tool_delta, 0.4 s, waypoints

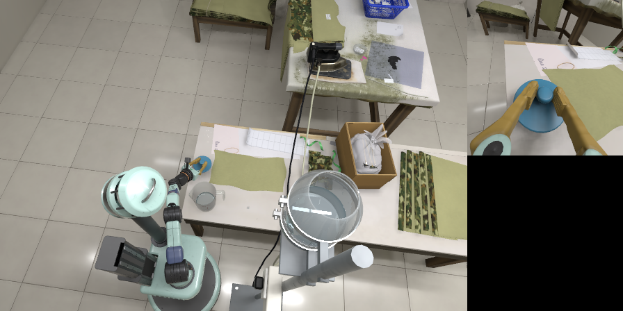R -156 1423 686, 49 44 75, 84 0 -55, 26. Camera 1486, 1 89 46, 100 -1 0

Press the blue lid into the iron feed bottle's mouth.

R644509429499500502475
